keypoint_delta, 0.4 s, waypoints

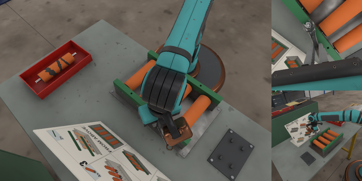R 61 547 199, 3 100 2, 94 -3 34, 13. Camera 650, -2 86 50, 100 2 0

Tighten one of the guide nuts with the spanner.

R474500497503499506481502483
